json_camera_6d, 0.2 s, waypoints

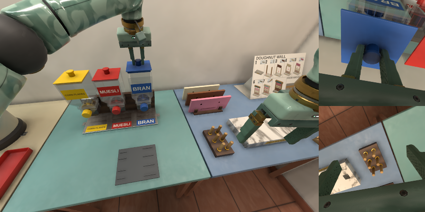R 264 79 277, 0 73 68, -100 -2 2, 110. L -90 -189 477, -4 55 83, -99 11 -11, 27. Base. Camera 1308, 0 -73 -68
{"right": {"position": [0.264, 0.079, 0.277], "rotation": [-0.026, 0.680, -0.733, -1.000, -0.018, 0.019], "gripper": 0.110}, "left": {"position": [-0.090, -0.189, 0.477], "rotation": [0.152, 0.828, -0.540, -0.988, 0.107, -0.115], "gripper": 0.027}, "base": [0.000, 0.000, 0.000]}

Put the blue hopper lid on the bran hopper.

{"right": {"position": [0.264, 0.079, 0.277], "rotation": [-0.026, 0.680, -0.732, -1.000, -0.018, 0.020], "gripper": 0.110}, "left": {"position": [-0.090, -0.189, 0.477], "rotation": [0.152, 0.828, -0.540, -0.988, 0.106, -0.115], "gripper": 0.021}, "base": [0.000, 0.000, 0.000]}
